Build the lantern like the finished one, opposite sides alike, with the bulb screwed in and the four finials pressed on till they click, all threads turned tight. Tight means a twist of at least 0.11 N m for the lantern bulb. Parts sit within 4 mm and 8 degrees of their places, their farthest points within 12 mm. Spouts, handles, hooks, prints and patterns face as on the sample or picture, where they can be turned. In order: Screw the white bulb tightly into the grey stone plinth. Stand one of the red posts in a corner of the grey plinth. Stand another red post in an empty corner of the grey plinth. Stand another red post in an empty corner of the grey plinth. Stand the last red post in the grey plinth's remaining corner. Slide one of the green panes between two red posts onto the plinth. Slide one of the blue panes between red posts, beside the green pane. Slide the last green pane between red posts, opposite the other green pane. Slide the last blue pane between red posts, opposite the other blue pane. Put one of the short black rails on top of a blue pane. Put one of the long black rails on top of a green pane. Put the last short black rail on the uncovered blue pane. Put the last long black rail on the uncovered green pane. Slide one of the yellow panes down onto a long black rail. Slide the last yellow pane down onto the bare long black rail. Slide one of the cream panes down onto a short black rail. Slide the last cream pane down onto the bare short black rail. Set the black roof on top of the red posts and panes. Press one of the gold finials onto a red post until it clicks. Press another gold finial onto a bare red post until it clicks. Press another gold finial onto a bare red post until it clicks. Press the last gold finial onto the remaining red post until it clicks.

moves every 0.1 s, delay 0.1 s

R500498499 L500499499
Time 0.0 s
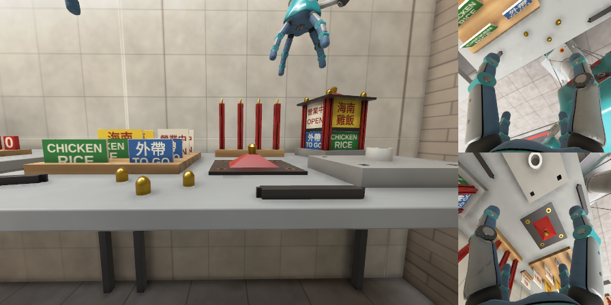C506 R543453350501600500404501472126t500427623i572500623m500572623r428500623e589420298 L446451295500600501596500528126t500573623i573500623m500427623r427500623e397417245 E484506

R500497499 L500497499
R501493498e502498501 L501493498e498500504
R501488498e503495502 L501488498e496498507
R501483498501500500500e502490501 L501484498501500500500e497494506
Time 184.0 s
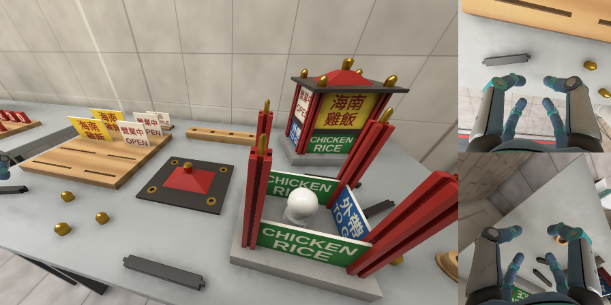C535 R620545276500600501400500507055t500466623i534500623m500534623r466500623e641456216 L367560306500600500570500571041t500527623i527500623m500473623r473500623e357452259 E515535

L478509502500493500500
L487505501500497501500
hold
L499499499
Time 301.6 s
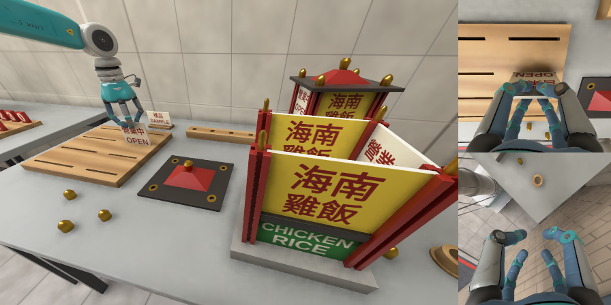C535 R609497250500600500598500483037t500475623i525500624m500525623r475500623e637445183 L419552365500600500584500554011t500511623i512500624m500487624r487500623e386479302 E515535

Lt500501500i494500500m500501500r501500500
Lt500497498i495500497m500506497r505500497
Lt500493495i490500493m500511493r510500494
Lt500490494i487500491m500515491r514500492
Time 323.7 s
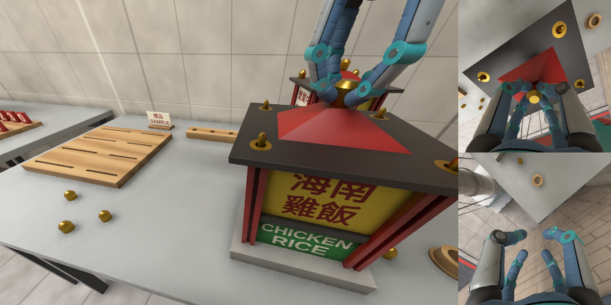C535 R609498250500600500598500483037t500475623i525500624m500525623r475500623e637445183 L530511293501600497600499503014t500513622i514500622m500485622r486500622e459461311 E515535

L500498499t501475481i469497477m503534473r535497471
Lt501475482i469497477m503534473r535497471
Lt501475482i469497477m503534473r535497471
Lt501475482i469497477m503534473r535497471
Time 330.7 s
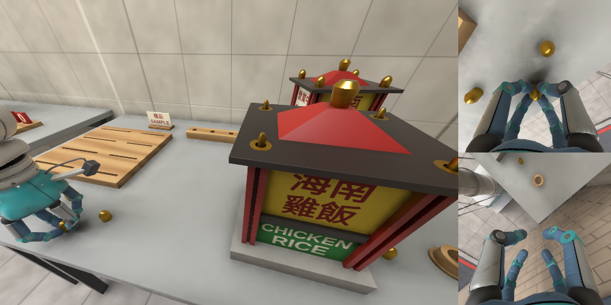C535 R608498249500600500598500483037t500475623i525500624m500525623r475500623e637445183 L417574293500600500598500479011t500514621i512500620m500489620r487500620e361477275 E515535

hold
Lt500479485
L500498500
L500491500
L501483502
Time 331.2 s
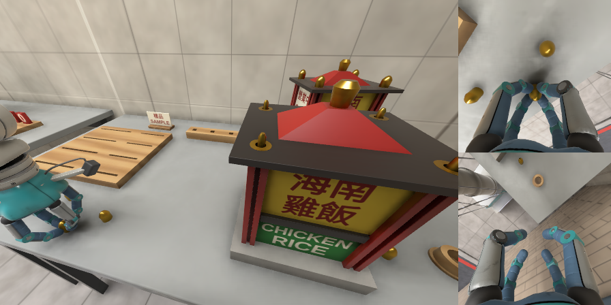C535 R608498249500600500598500483037t500475623i525500624m500525623r475500623e637445183 L417574293500600500598500479011t500513621i512500620m500489620r487500620e361476275 E515535

L507476511
L515473522
L521472531
L525472534e515498523
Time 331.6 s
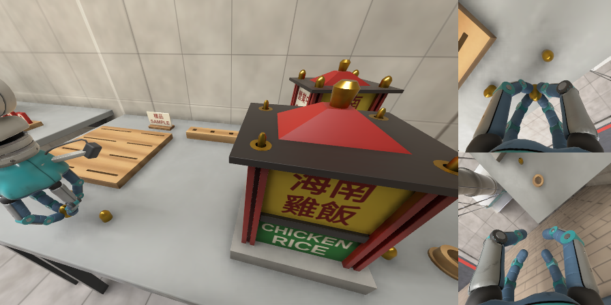C535 R608498249500600500598500483037t500475623i525500624m500525623r475500623e637445183 L421564299500600500598500480011t500513621i512500620m500489620r487500620e363473279 E515535

L531472525
L535471512
L538471496
L540472485500501500500
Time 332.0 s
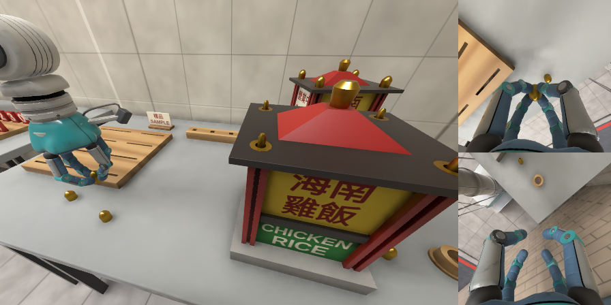C535 R608498249500600500598500483037t500475623i525500624m500525623r475500623e637445183 L435552308500600500598500480011t500513621i512500620m500489620r487500620e371474289 E515535

L540473480
L540473479
L540473479500500501500
L541473480
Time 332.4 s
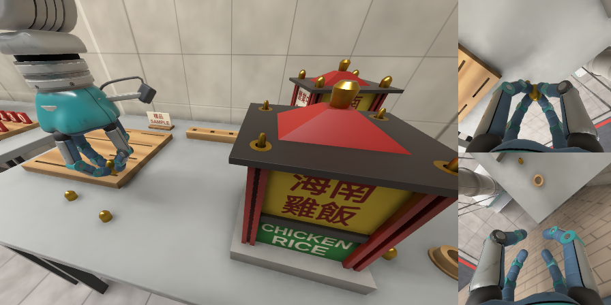C535 R608498249500600500598500483037t500475623i525500624m500525623r475500623e637445183 L453541300500600500598499479011t500513621i512500620m500489620r487500620e384477301 E515535

L541473480500501500500e546499528
L540473480e548493526
L540473480e551491523
L541473480500500500500e554493519
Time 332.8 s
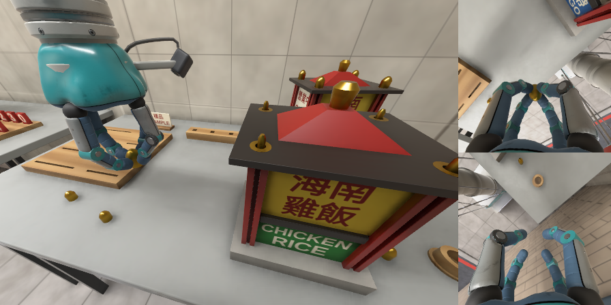C535 R608498249500600500598500483037t500475623i525500624m500525623r475500623e637445183 L471529291500600500598500478011t500513621i512500620m500489620r487500620e405474312 E515535

L541472480e557489514
L541473480
L542475481500501500500
L544476483
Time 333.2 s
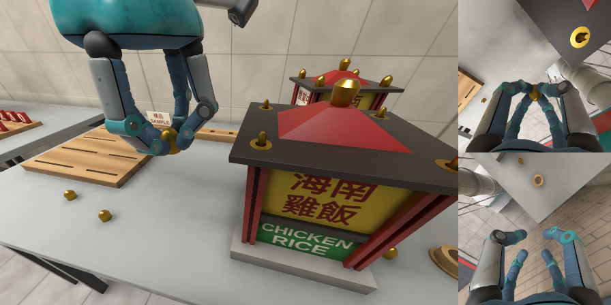C535 R608498249500600500598500483037t500475623i525500624m500525623r475500623e637445183 L490517283500600500598500478011t500513621i512500620m500489620r487500620e429469317 E515535

L546478484
L547481486
L549484489
L551487492
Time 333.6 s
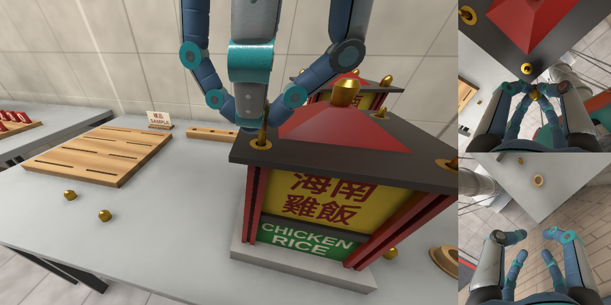C535 R608498249500600500598500483037t500475623i525500624m500525623r475500623e637445183 L510509277500600500597500478011t500513621i512500620m500489620r487500620e452463314 E515535

L552492495
L552496498
L550498500
L545499501
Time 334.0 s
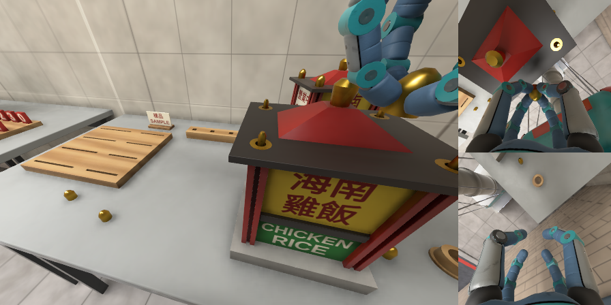C535 R608498249500600500598500483037t500475623i525500624m500525623r475500623e637445183 L533506275500600500597500477011t500513621i512500620m500489620r487500620e470460306 E515535

L534500500
L522502500501501499500
L510501500
Lt500479486i472500479m499528478r530500476
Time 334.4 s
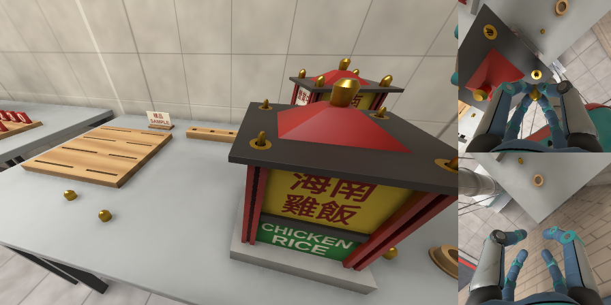C535 R608498249500600500598500483037t500475623i525500624m500525623r475500623e637445183 L546507275500600500597500477011t500513621i512500620m500489620r487500620e478460301 E515535

hold
hold
L500505499499499500500
L500511499498499501500
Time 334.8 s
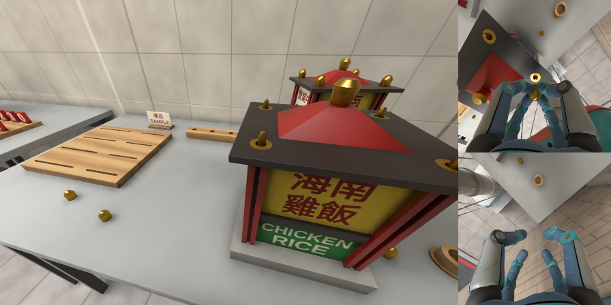C535 R608498249500600500598500483037t500475623i525500624m500525623r475500623e637445183 L546508275500600500597500477011t500513621i512500620m500489620r487500620e478461301 E515535

L500514499
L499512499499500501500
L499509499
L500507499
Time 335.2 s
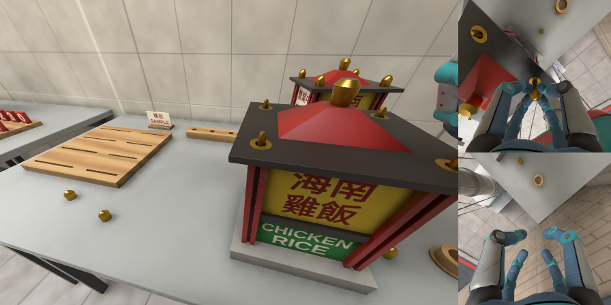C535 R608498249500600500598500483037t500475623i525500624m500525623r475500623e637445183 L546514275499600498597501477011t500513621i512500620m500489620r487500620e478464301 E515535

L500507499
L500506499
hold
hold
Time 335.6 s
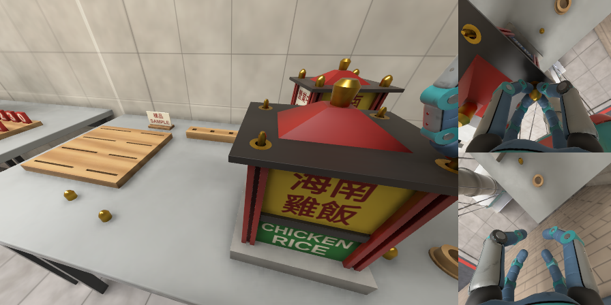C535 R608498249500600500598500483037t500475623i525500624m500525623r475500623e637445183 L546516275499600498597501477011t500513621i512500620m500489620r487500620e478465301 E515535

hold
L499502500
L499505500
L499506499
L500506499
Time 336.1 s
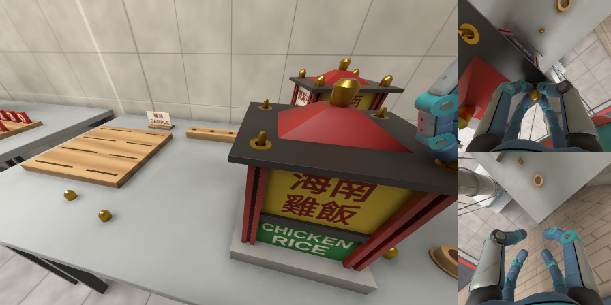C535 R608498249500600500598500483037t500475623i525500624m500525623r475500623e637445183 L546518275499600498597500477011t500513621i512500620m500489620r487500620e478466301 E515535

L500509499
L499512499i472501479m499528479
L499514500i472500478m500528478r528500479
L499516500499500501500
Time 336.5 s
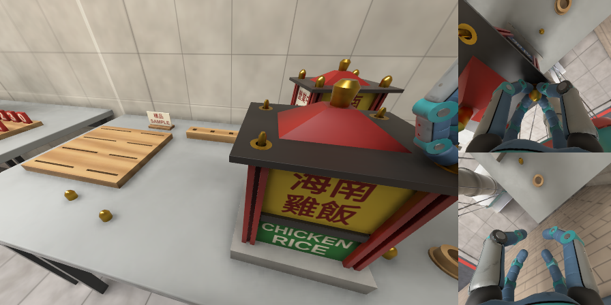C535 R608498249500600500598500483037t500475623i525500624m500525623r475500623e637445183 L546519275500600498597500477011t500513621i512500620m500489620r488500620e478467301 E515535

hold
hold
hold
L498510499
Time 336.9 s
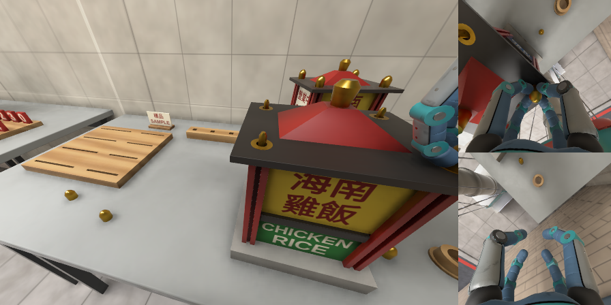C535 R608498249500600500598500483037t500475623i525500624m500525623r475500623e637445183 L546519275500600498597499478011t500513621i512500619m500489619r487500620e478467302 E515535

L498506499
L498502500
L498499500t500484490i478500486m500522485r523500485
L499499499t500494497i492500496m500509496r509500496
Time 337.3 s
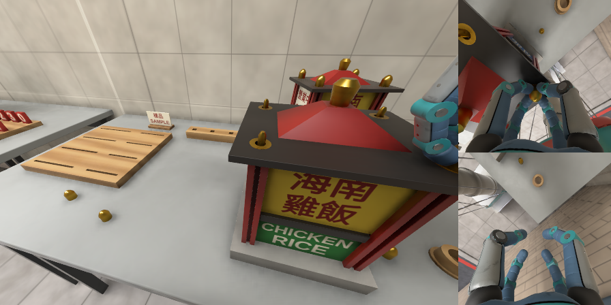C535 R608498249500600500598500483037t500475623i525500624m500525623r475500623e637445183 L546518275499600497597500477011t500513621i512500619m500489620r487500620e478467301 E515535

Lt500501500i501500500m500500499r500500499
Lt500502500i502500500m500499500r499500500
Lt500503500i502500500m500498500r498500500
Lt500503500i503500500m500497500r497500500
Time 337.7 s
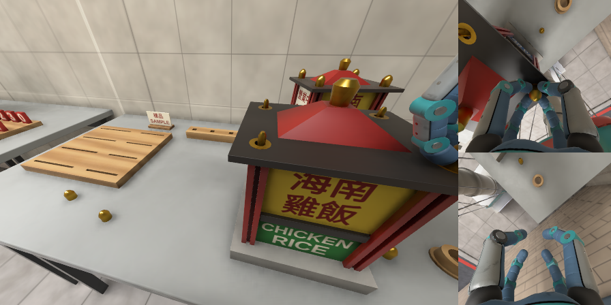C535 R608498249500600500598500483037t500475623i525500624m500525623r475500623e637445183 L546518275499600497597500477016t500516621i515500620m500487620r485500621e478467301 E515535

Lt500508501i509500502m500490501r491500501
Lt500508501i511500502m500489502r491500501
Li508500502r492500502
Lt500506502i505500502m500495502
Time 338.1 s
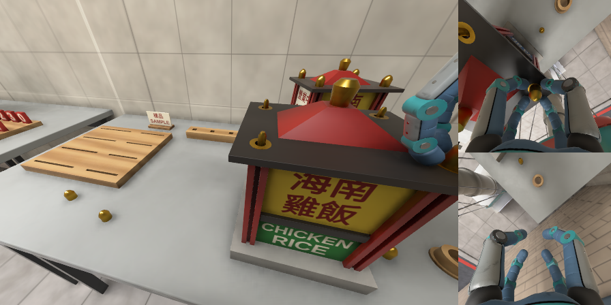C535 R608498249500600500598500483037t500475623i525500624m500525623r475500623e637445183 L546518275499600497597500477033t500524622i523500621m500477622r477500622e478467301 E515535

L500499500i504500502
Lt500504502i504500502m500498501
Li504500502
Li504500502
Lt500500499i504500502
L500499500t500498499i505500502r499500501
L500492500
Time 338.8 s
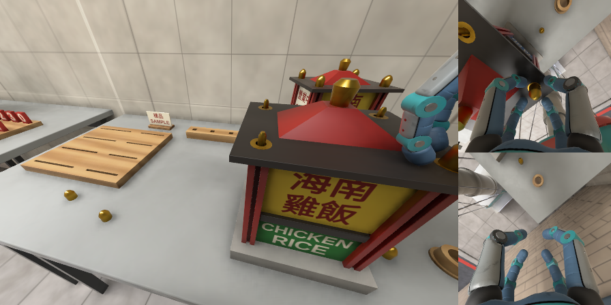C535 R608498249500600500598500483037t500475623i525500624m500525623r475500623e637445183 L546518275499600498597500477040t500527623i525500623m500474623r475500623e478466301 E515535

L498482500
L492469502i501500500
L483461504500499500500t500503500i502500499m500496500r497500500
L468465508501496500500i501500499
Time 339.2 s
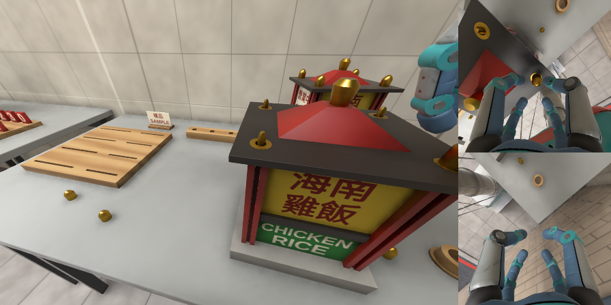C535 R608498249500600500598500483037t500475623i525500624m500525623r475500623e637445183 L542507276499600497598500478040t500527623i529500624m500474623r473500624e475460303 E515535

L456475511501493500500
L448487513500491500500e455501523
L446495513500491501500
L446502513500492501500
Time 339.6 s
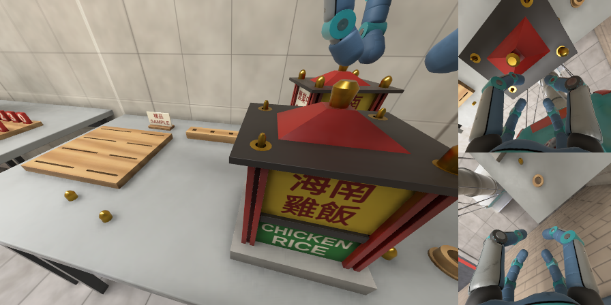C535 R608499249500600500598500483037t500475623i525500624m500525623r475500623e637445183 L521501281500600498599500490046t500529623i530500623m500471623r471500624e457459312 E515535

L447507513500493501500
L448512513500494501500
L449515512500494500500
L450519512500492500500
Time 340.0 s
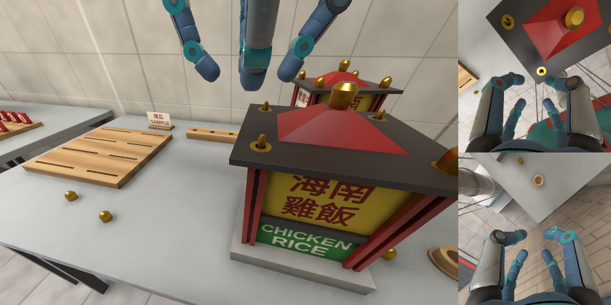C535 R608499249500600500598500483037t500475623i525500624m500525623r475500623e637445183 L499506287500600498600500500046t500529623i530500623m500470623r471500624e433464317 E515535

L451521512500490501500
L452524512500490501500
L454526511500491500500
L454527511500492500500
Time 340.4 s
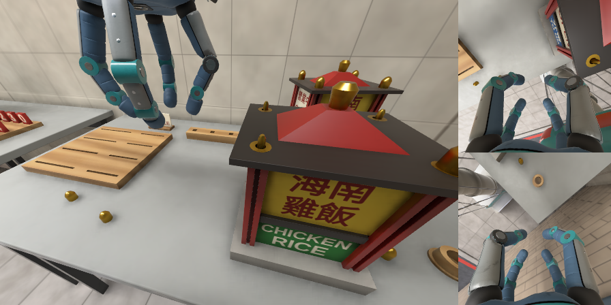C535 R608499249500600500598500483037t500475623i525500624m500525623r475500623e637445183 L478517293500600499599500514046t500529623i530500623m500470623r471500624e409470314 E515535

L455527511500492500500
L455527511500492500500
L455527511500492500500
L455527511501492500500
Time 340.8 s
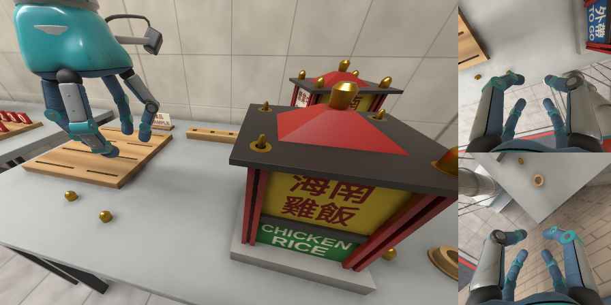C535 R608499249500600500598500483037t500475623i525500624m500525623r475500623e637445183 L458529298500600499597500526046t500529623i530500623m500470623r471500624e385474302 E515535

L456527511501492500500
L456527511500492500500
L455527512500492500500
L455528512500492500500
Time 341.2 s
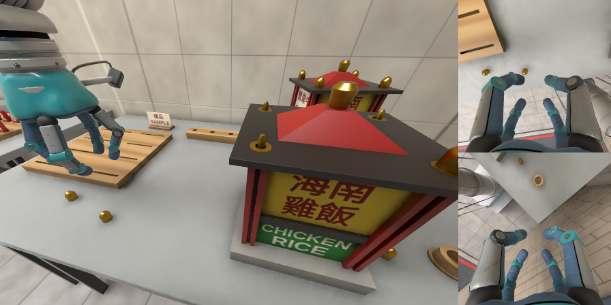C535 R608499249500600500598500483037t500475623i525500624m500525623r475500623e637445183 L438542303500600499593500537046t500529623i530500623m500470623r471500624e369472287 E515535

L455528512501492500500
L455527512501490500500
L456527512500489500500
L458526511500491500500
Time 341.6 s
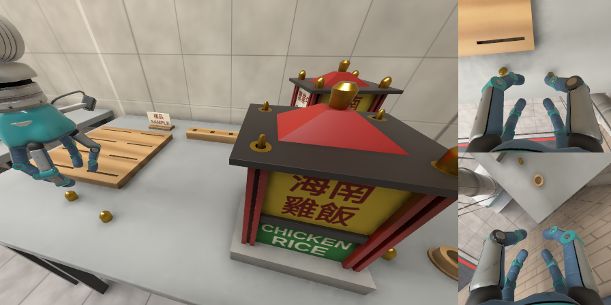C535 R608499249500600500598500483037t500475623i525500624m500525623r475500623e637445183 L418554308500600499587500550046t500529623i530500623m500470623r471500624e361468276 E515535

L462524510501493500500
L471518508
L481512505
L490506502
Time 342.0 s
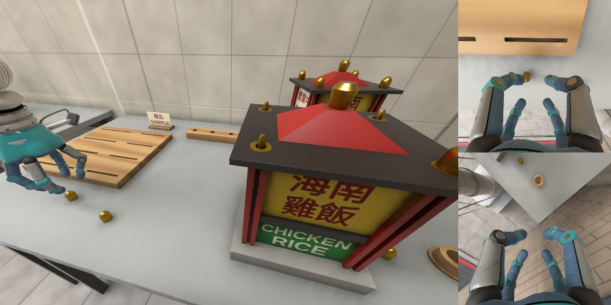C535 R608499249500600500598500483037t500475623i525500624m500525623r475500623e637445183 L405563311500600500584500555046t500529623i530500623m500470623r471500624e360468272 E515535

hold
L500499500
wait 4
L501499500
hold
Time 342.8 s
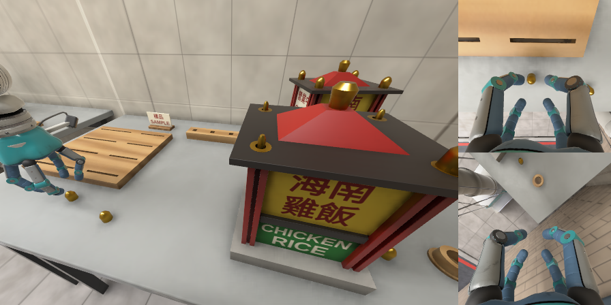C535 R608499249500600500598500483037t500475623i525500624m500525623r475500623e637445183 L404563311500600500584500555046t500529623i530500623m500470623r471500624e360468272 E515535

hold
hold
L498504500e501500502
L496511500t500496500i495500500m500504500r505500500e502503504
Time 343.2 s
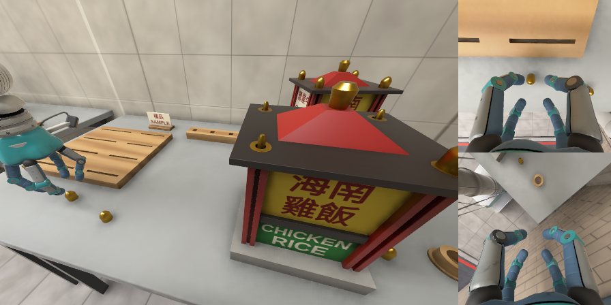C535 R608498249500600500598500483037t500475623i525500624m500525623r475500623e637445183 L404564312500600500584500555046t500529623i530500623m500470623r471500624e360468272 E515535

L495516500t500495500i494500500m500505500r506500500
L496519500t500495500
L498519499t500498500i498500500r502500500
L499515500t500493498i490500496m500509497r510500496
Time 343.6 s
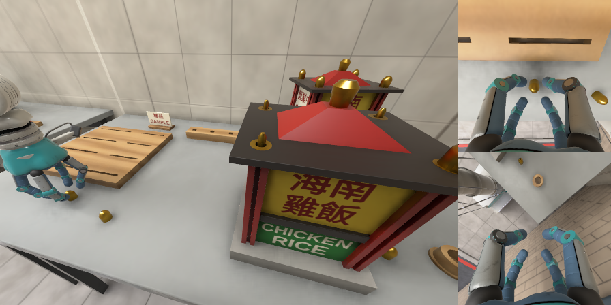C535 R608498249500600500598500483037t500475623i525500624m500525623r475500623e637445183 L402572312500600500584500555036t500524623i524500623m500475623r476500624e361472274 E515535

L500507499t500498500i498500500m500502500r501500500
L500501500t500495498i492500497m500507498r508500497
Lt500502501i503500501m500498501r497500501
Lt500498501i498500501m500502501r502500501
Lt500498501m500502501r502500501
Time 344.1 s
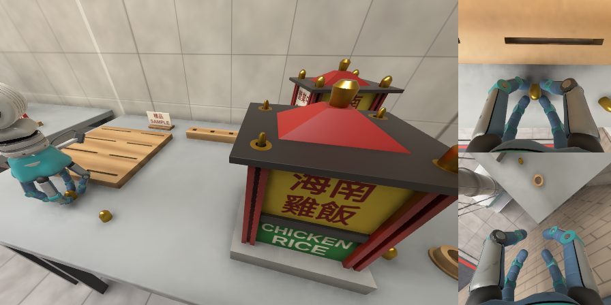C535 R608498249500600500598500483037t500475623i525500624m500525623r475500623e637445183 L402574312500600500584500555029t500521623i520500622m500479622r480500622e361474274 E515535

Lt500496501i497500501r503500501
Lt500495500i496500500m500504500r505500500
Lt500495500i495500500m500504500r505500500
Lt500494500i495500500m500504500r505500500
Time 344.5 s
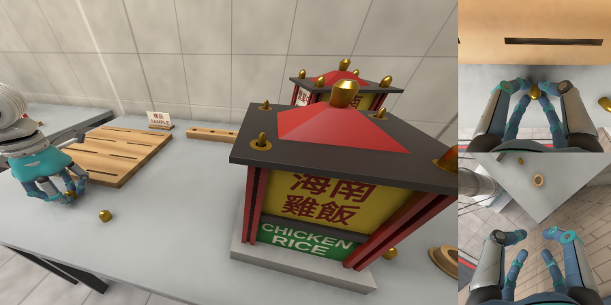C535 R608498249500600500598500483037t500475623i525500624m500525623r475500623e637445183 L402574312500600500584500555019t500516623i516500623m500483623r485500623e361474274 E515535

Lt500495500i495500500m500505500r505500500
Lt500500499i499500500m500505500r501500500
Lt500494496i491500495m500508496r509500495
Lt500484490i477500485m500522486r523500485
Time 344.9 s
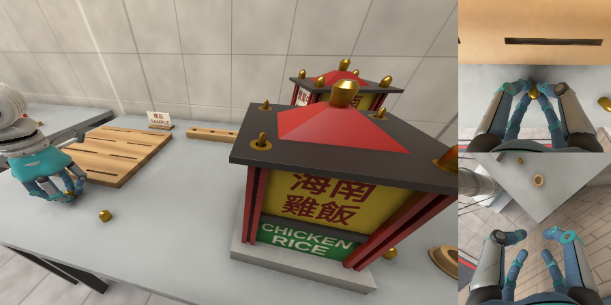C535 R608498249500600500598500483037t500475623i525500624m500525623r475500623e637445183 L402574312500600500584500555015t500514623i514500624m500486624r486500624e361474274 E515535

Lt500475483i466500473m500532474r534500473
Lt500474482i465500471m500533472r535500471
hold
Li466500472
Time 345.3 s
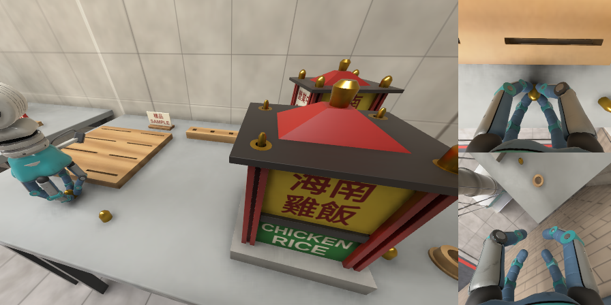C535 R608498249500600500598500483037t500475623i525500624m500525623r475500623e637445183 L402574312500600500584500555011t500512622i513500622m500487622r488500622e361474274 E515535

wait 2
L500491499
L503482499
L515475500
L529472499
